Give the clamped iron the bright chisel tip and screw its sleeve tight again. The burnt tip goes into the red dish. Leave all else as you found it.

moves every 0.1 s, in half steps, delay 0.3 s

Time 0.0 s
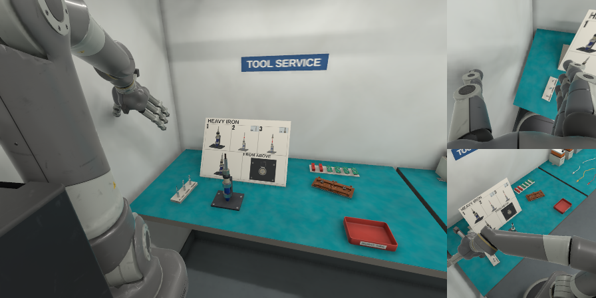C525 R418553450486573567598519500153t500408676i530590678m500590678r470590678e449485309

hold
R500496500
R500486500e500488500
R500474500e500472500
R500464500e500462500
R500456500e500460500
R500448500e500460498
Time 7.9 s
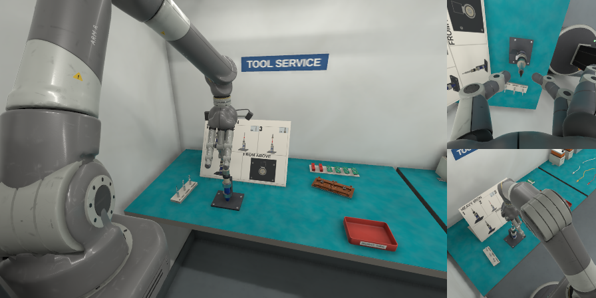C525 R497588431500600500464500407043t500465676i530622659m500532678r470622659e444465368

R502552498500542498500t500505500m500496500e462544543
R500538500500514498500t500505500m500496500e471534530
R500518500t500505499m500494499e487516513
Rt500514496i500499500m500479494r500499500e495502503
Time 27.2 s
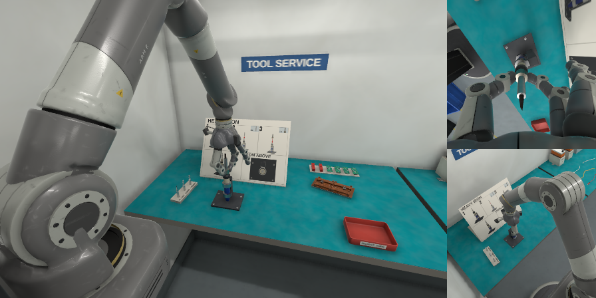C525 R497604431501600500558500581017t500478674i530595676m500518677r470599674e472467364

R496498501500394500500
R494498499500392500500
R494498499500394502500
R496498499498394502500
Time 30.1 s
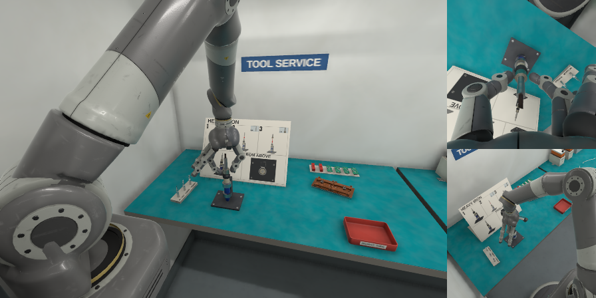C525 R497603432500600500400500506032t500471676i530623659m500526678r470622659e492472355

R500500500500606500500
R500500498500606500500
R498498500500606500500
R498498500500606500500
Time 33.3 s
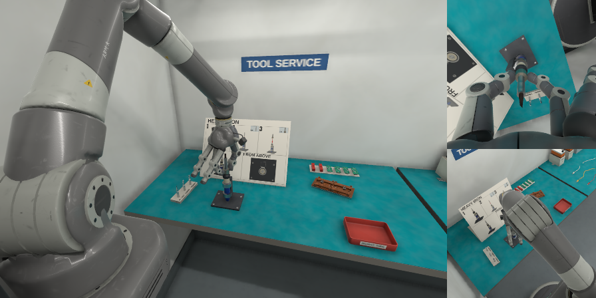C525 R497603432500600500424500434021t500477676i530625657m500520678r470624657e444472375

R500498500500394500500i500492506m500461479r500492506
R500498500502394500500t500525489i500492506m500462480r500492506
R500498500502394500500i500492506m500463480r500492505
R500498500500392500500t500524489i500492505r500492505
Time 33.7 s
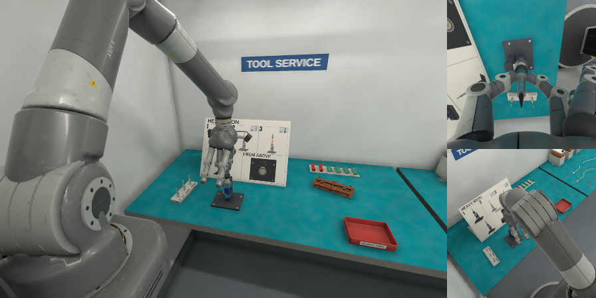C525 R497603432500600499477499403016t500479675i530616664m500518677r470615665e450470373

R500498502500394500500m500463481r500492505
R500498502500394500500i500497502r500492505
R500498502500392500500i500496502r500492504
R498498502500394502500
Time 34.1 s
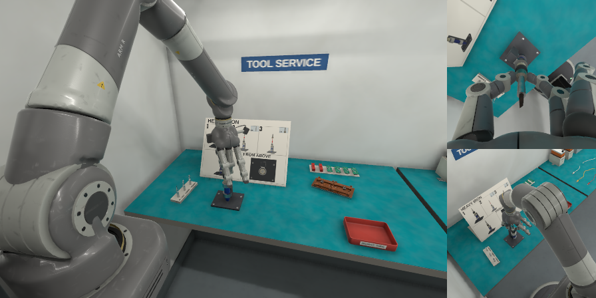C525 R497603432500600499556499417017t500479675i530606671m500518677r470606671e458468369

R498498502502394502500e541496481
R498498502502394502500t500523490i500497502m500464482r500496502
R498498500500394500500t500522490i500496502m500465482
R498498502500392500500
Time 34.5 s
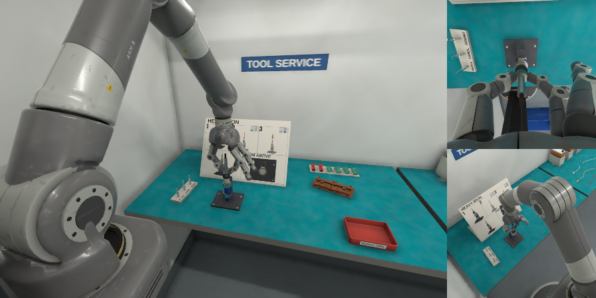C525 R497603432500600500599500485017t500479675i530602673m500519677r470598675e465467366

R498498500500392502500i500499500
R498498500500394502500i500499500
R498498500500394502500i500498500
R498498500500394502500
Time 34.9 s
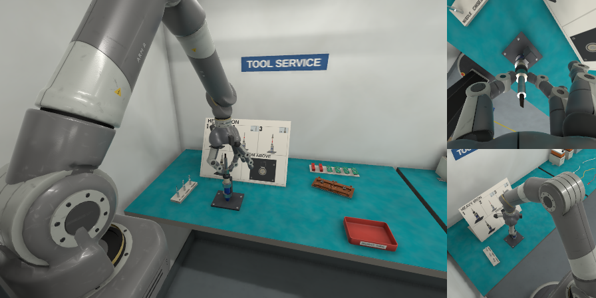C525 R497603432501600500577499563017t500479675i530598675m500519677r470595677e472467363

R498498500500394500500i500497501
R498498500500394500500e536508486
R498498500498394500500
R498498500498394500500
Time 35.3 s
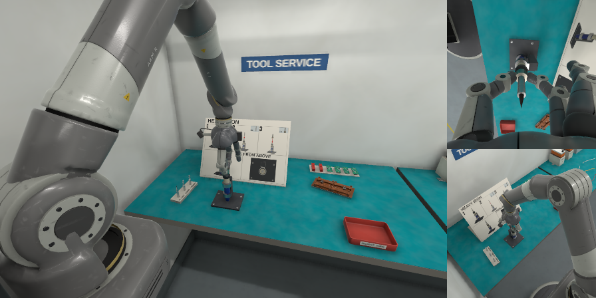C525 R497603432500600501506499600017t500479675i530596675m500518677r470594677e479468360

R498498500500394500500
R498498500500392502500
R498498500498392500500
R498496500498394500500
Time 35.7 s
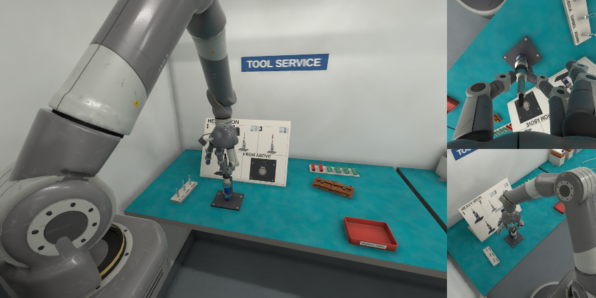C525 R497603432501600500439500579017t500479675i530595676m500518677r470594677e485469357

R498496500500396500500
R500494500500398500500
R500494500500400500500e530514484
R498496500500400500500
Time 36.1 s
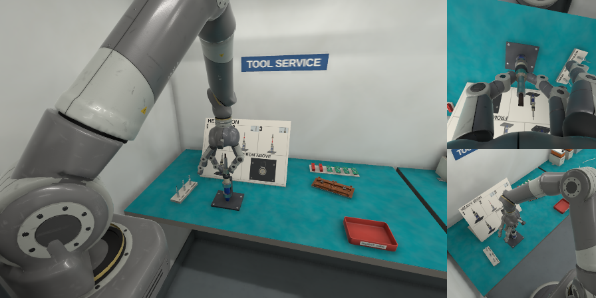C525 R497603432500600500400500498017t500478675i530595676m500518677r470594677e493472354

R500500500500398500500e541524483
R500500498500404500500e559538476
R500498500500442500500e545530481
hold
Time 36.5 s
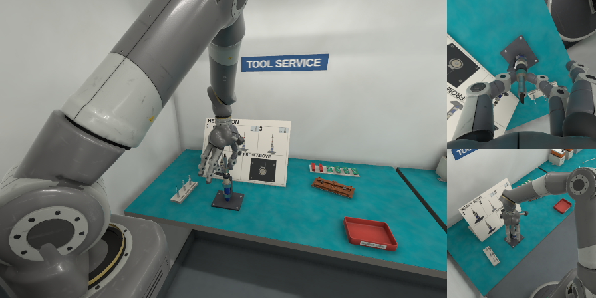C525 R497602432500600500424500435017t500479675i530595676m500518677r470594677e498475352

hold
hold
R500500500500500500500
R500498500
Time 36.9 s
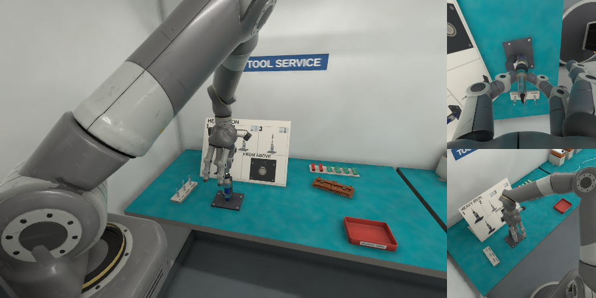C525 R497601432500600500452500412017t500479675i530595676m500518677r470594677e506480348

R500488500
R500474500500506500500
R500458498500526500500
R500446500500552500500
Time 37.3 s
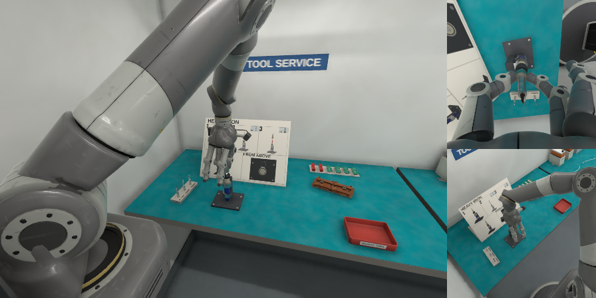C525 R497601432500600500452500412017t500479675i530595676m500518677r470594677e506480348

R500436500500574500500
R502430498500590500500
R514424493500596502500
R532424487500598502500e468464470
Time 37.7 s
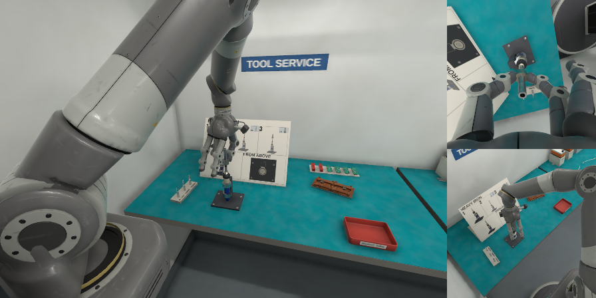C525 R497591432500600500429500430017t500479675i530595676m500518677r470594677e502475346

R561436475502600502500
R586454464501600504500
R601482463503600507500
R602516466503600507500
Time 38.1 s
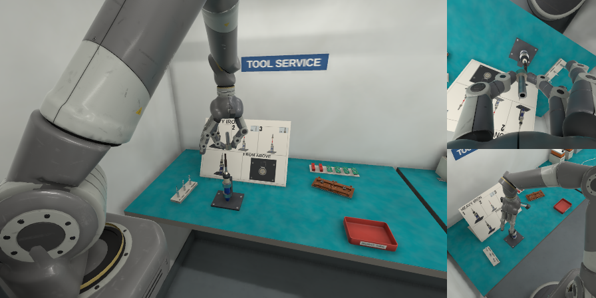C525 R502575430500600501400500496017t500479675i530595676m500518677r470594677e494465341

R592552474502600509500
R574576482500600508500
R555592492499598506500e535536526
R539600501497594503500e531540536
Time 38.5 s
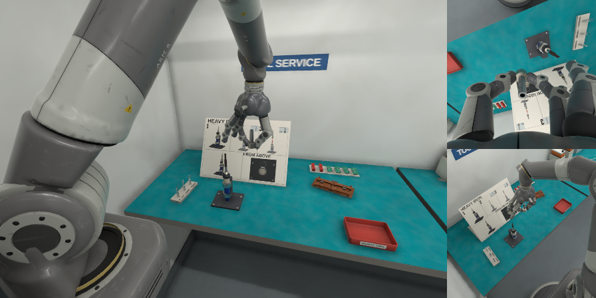C525 R525576422496600505434494575017t500479675i530595676m500518677r470594677e495464335

R524602503496592501500e520540548
R515598505494588501500
R508596510494586499500
R504598511493586496500
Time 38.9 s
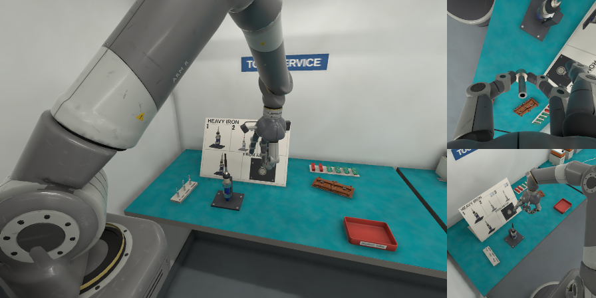C525 R535594421495600505494494600017t500479675i530595676m500518677r470594677e501471341

R500598510493586496500
R497598512497586497500
R495592511498578498500
R494574509498560498500
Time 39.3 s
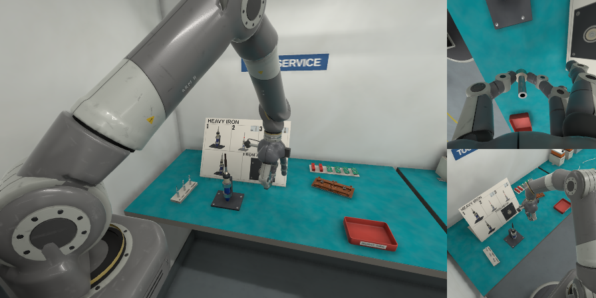C525 R537616422498600501558500581017t500479675i530595676m500518677r470594677e503481354

R494554507498538498500
R496538501500516498500
R500524502t500514495m500478491
R500510500t500502499m500496499
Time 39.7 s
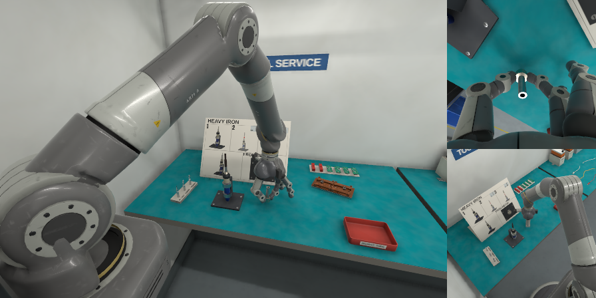C525 R537634424499600499592501540017t500479675i530595676m500518677r470594677e502492367

R500502500500496498500t500499500m500501500
Rt500498500m500502500
R500502500t500497500m500503500
Rt500493500i500505497m500507500r500506497
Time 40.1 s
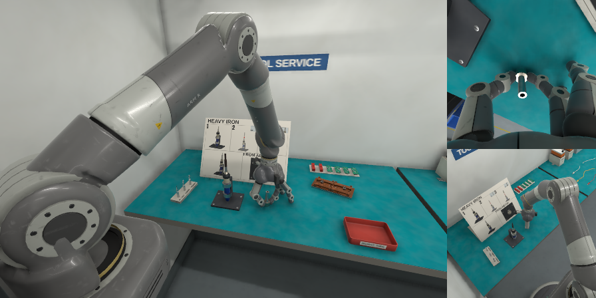C525 R537638425500600500593500536018t500477675i530595676m500519678r470594677e502495369

Rt500489500i500516492m500511500r500517491
Rt500487501i500517491m500512500r500519489
Rt500488501i500520487m500511500r500516490
R498490500t500491501i500515489r500513490
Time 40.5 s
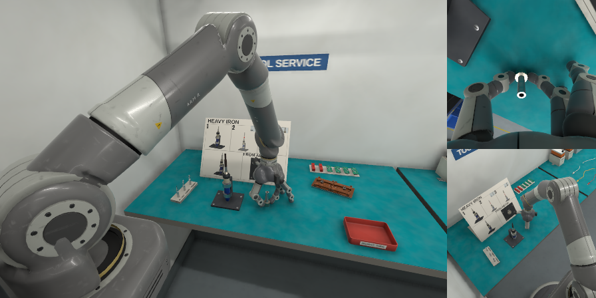C525 R537639425500600500593500537029t500473675i530600673m500525677r470600674e502495370

R498464500t500498500i500512490m500499500r500512490e500476484
R500438500502500500500t500514497i500503498m500480495r500505496e494460474
R498426498504500499500t500501500i500504497m500500501r500505496e484448470
R487422493510504494500t500503501m500498501e474434459
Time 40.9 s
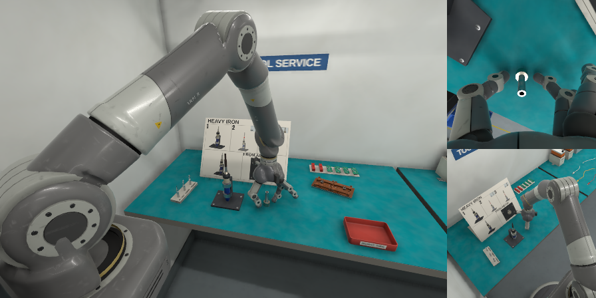C525 R536637424500600500593500538049t500462676i530620661m500535677r470617663e501495369

R471416481515518489500t500502502m500501503e452412450
R456414468520532486500t500503501r500501499e425400448
R439420462524538485500t500505500m500496500e405402450
R427430461526538485500t500511497i500499501m500484495r500498502e393412449
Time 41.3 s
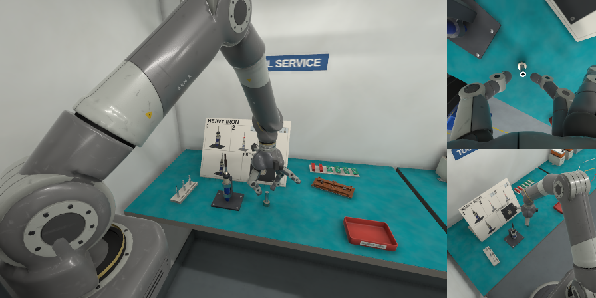C525 R534618423505600507595493532038t500468676i530625657m500528678r470624657e495477359

R416436465531538491500t500503500i500499500m500499500r500500499
R406442471535538498500
R401452486539536507500i500501499m500507502
R400464506544534512500i500505496r500505496
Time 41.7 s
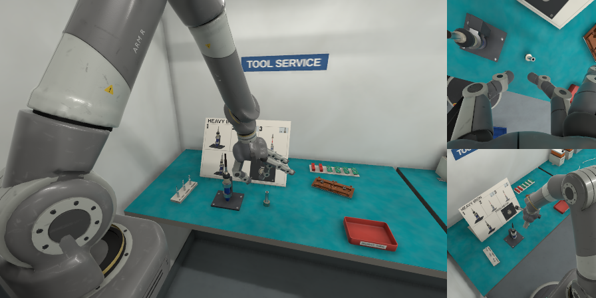C525 R521603416519596522598480504021t500475675i530625657m500519676r470624657e478461350

R418480535542530514500i500505496r500505496
R440494556536524512500
R472504559524516510500r500502498
R497510551515510505500
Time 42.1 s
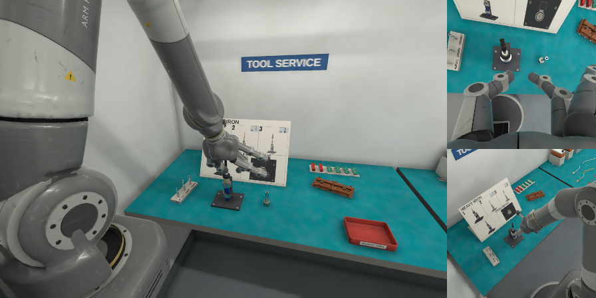C525 R500593415524586545595489471027t500474676i530624658m500524678r470621660e460450337

R511510541
R513510534
R508506518
R503502505
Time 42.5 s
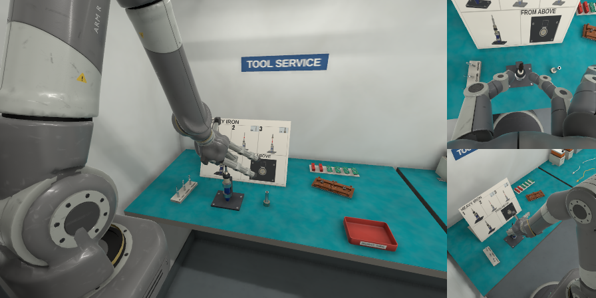C525 R495594427525579556591500459027t500474676i530624658m500524678r470624657e460452342

hold
hold
hold
Rt500504500m500496500
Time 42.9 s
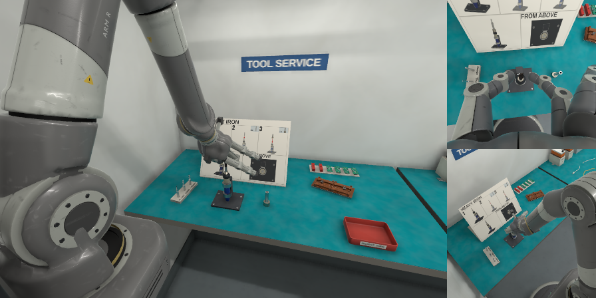C525 R496595430525579556592500460027t500474676i530623658m500524678r470625657e462454346

Rt500505500m500495500
Rt500505500
Rt500505500m500495500
Rt500505500m500495500
Rt500505500m500495500
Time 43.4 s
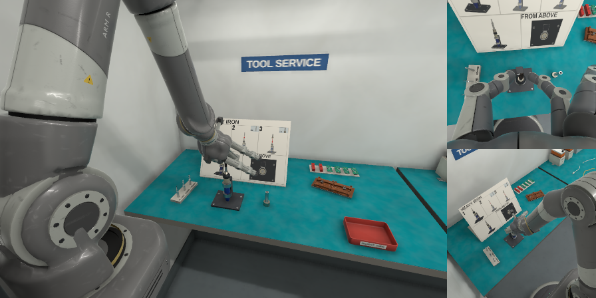C525 R496595430525579556592500460021t500477676i530623658m500521678r470625657e462454346

Rt500505500m500495500
Rt500505500m500495500
Rt500505500m500495500
Rt500502499i500501499m500496498
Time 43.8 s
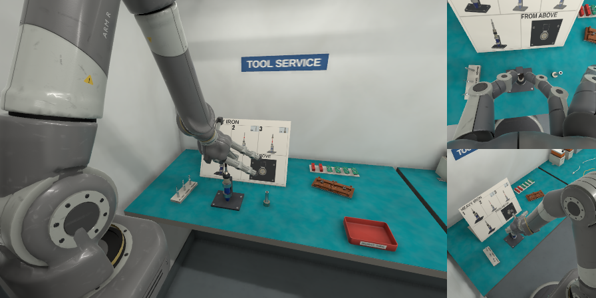C525 R496595430525579556592500460012t500482676i530623658m500516678r470625657e462454346

Rt500507496i500498501m500488494r500495504
R500500500t500512494i500494505m500481490r500493506
R500496502t500514494i500492507m500479490r500493506
R498482500i500493505r500492506
R500464498i500494504r500492506
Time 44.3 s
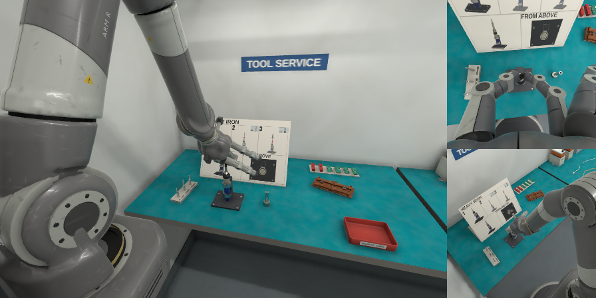C525 R496595430525579556592500460005t500485676i530622659m500513678r470624658e462454346

R509454496502506502500i500495503r500492506
R523454489502516509500i500493505r500492505
R553466475505530515500i500492505r500492505
R585476460507544522500i500494503r500492505
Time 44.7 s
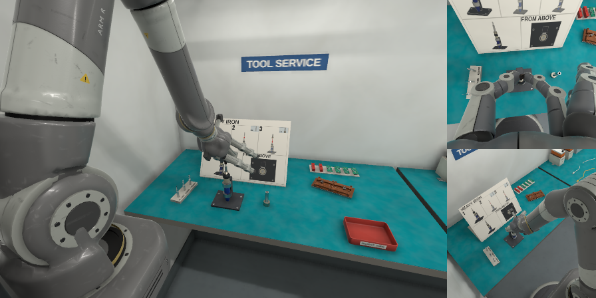C525 R496591430525579556592500460004t500486675i530611668m500512677r470614665e460452342

R599486452509550525500i500499500r500492504
R601494451511552523500i500499500r500494503
R599500451510548519500i500496502
R602504449509542514500r500496502
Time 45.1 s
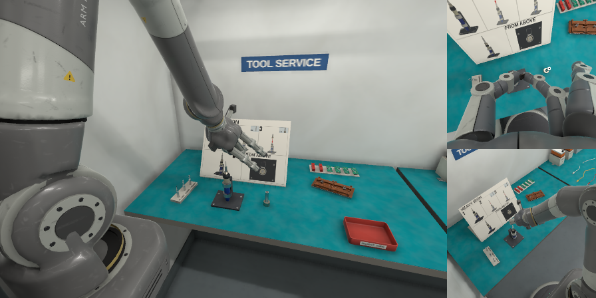C525 R508583425528580553580511441004t500486675i530603673m500512677r470605672e461450334

R604508449503528505500i500495502r500496502
R602514449497512497500
R600518449494506492500i500496501r500497501
R600524447492504490500
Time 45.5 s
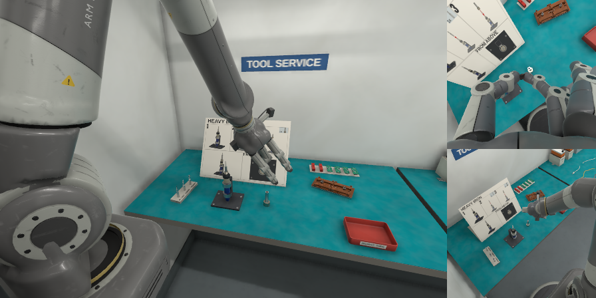C525 R530582414534581548550527418004t500486675i530600674m500512677r470599675e470451329

R597530450492504490500
R597538450492504492500
R593546451490504492500
R588554454490504490500
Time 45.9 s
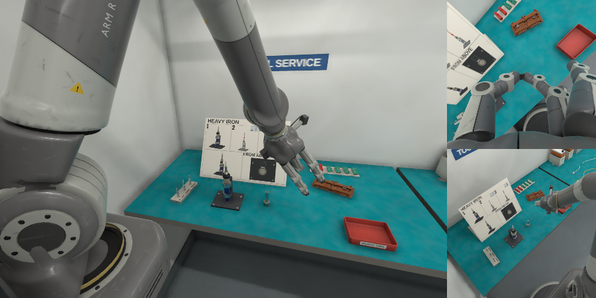C525 R556587401542581542546521414004t500486675i530595676m500512677r470594677e484456328

R583564457492504490500
R579570458492506490500e558552535
R579572460490506492500e552558542
R577570466490504492500e553562537
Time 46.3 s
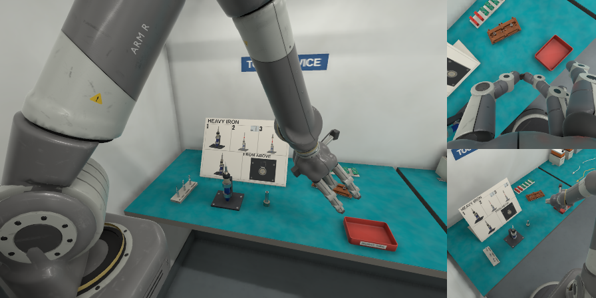C525 R574597392547581536545513412003t500486675i530595676m500512677r470594677e494462331

R577560468492504490500e547560527
R574544470494504490500e541552519
R548524480e524532512
R516506493e506510508
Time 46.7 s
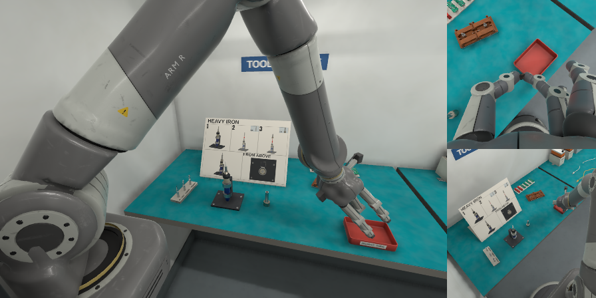C525 R592612383552580528542504410003t500486675i530595676m500512677r470594677e507475337

R500498500e496502507
Re497500505
hold
hold
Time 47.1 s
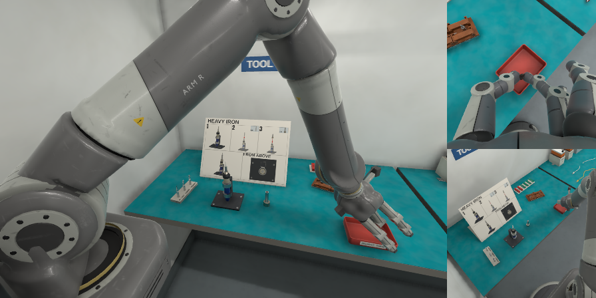C525 R603619378556579525541500409003t500486675i530595676m500512677r470594677e513482339

R515520507487502513500
R529540515475500529500
R533546518474484535500
R529542509478464534500e561570467
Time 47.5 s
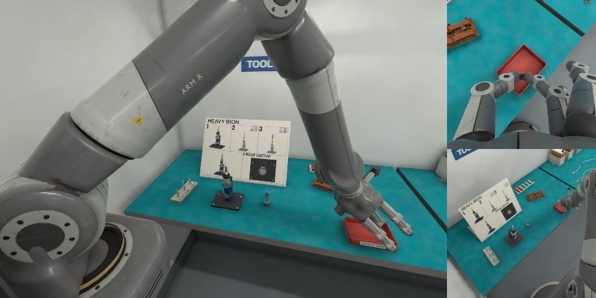C525 R603619378556579525541500409003t500486675i530595676m500512677r470594677e513482339

R521536499485446531500e567576439
R514534503490436528500e569586419
R510530500496454520500e551572438
R507526495500482508500t500512495i500500501m500482492e525542473
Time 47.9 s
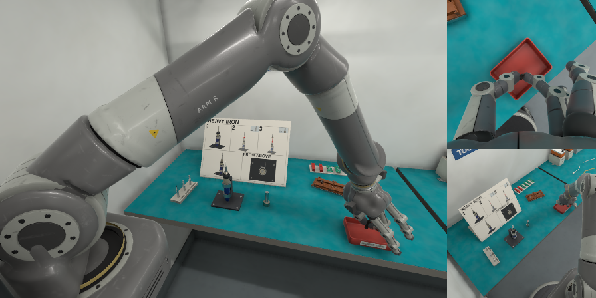C525 R609628381533593514553494415003t500486675i530595676m500512677r470594677e521495341

R500518502500494500500t500505498m500492497e508518494
Rt500499500i500499500m500501500
R498502500500498500500t500498500i500499500m500502500
Rt500497500i500500499m500502500
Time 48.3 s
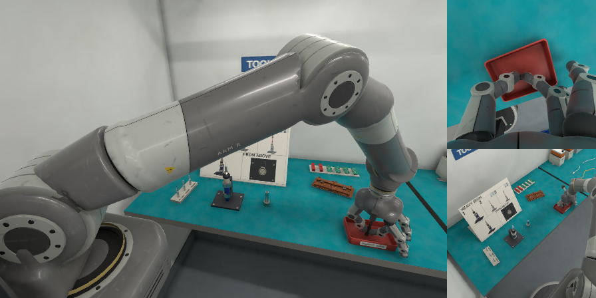C525 R611636381514598517578500437004t500486675i530595676m500512677r470594677e532509330

Rt500496500m500503500
Rt500491500i500512494m500508500r500511494
Ri500516491r500519489
Ri500521488r500522487
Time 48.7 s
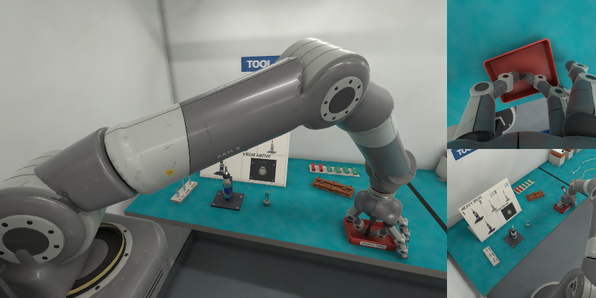C525 R611636381514598517579500438008t500484675i530594676m500515678r470594677e532510329

Ri500515490r500518488
Ri500511492r500513491
Ri500509493m500501500r500508494
Rr500505496
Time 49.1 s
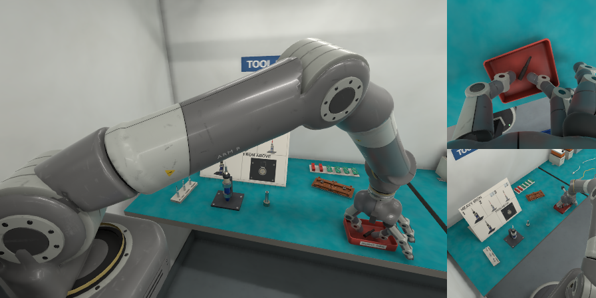C525 R610637381514598517579500438023t500476676i530609668m500522678r470610668e532510329

hold
R500498500i500502499
R500484500
R498464500t500501500m500499500
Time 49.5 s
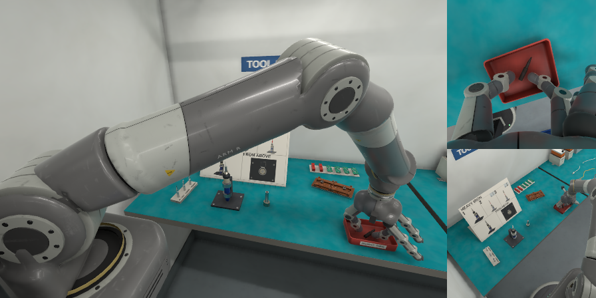C525 R610637381514598517579500438025t500475676i530624658m500523678r470624658e532510329

R474448506502500498500t500502500i500499501m500496499
R441442517505500497500t500500501i500501499m500499500
R412444527505500497500i500502498
R396450532505500497500
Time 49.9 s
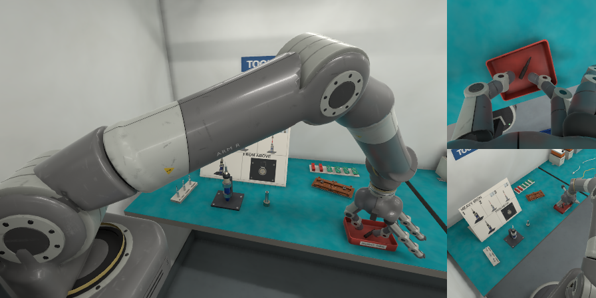C525 R610633381514597517579500438026t500475676i530624658m500523678r470624657e531508329

R390458533505500497500
R388462532503500495500
R386464534501500494500t500501499
R385466536501500494500
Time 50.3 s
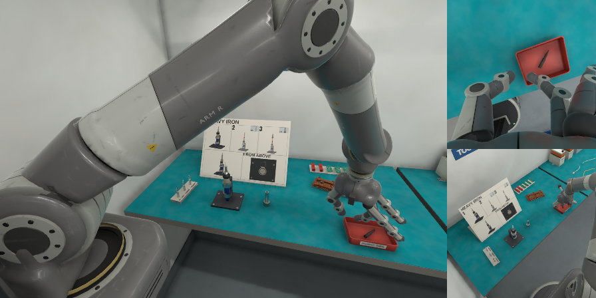C525 R593621386517596521579499438024t500475676i530623659m500522678r470624657e521488329

R387468536501500494500i500503497
R387470536501500494500
R390474535503500497500
R396478534503500497500e425464524
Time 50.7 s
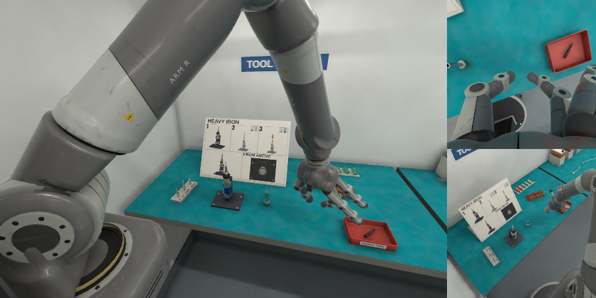C525 R568613394522595523578497438023t500475676i530623659m500522678r470624657e505472335

R403480530503500497500
R407482530505500497500
R409484531505500497500
R414488528504498499500
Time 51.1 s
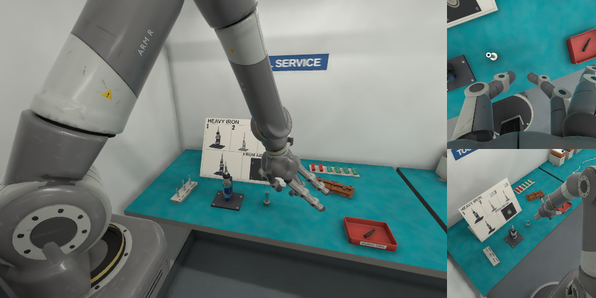C525 R544607401527593526578495438023t500476675i530622659m500522678r470624657e486462342

R416488528506496499500
R414490528506494499500
R409490531507490497500
R407492532509488498500
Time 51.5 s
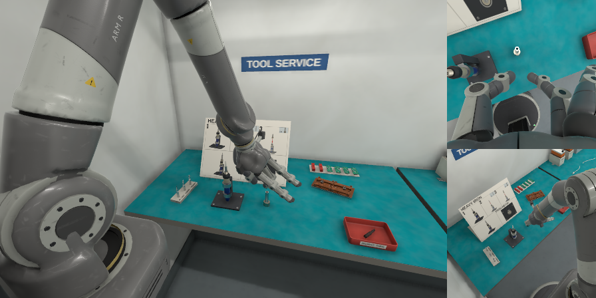C525 R524603408528591529578496438023t500476675i530622659m500522678r470624657e469457347

R398494534509488498500
R391498537511486498500e439496507
R382502543513484497500e442500510
R384506542513484497500e441506515
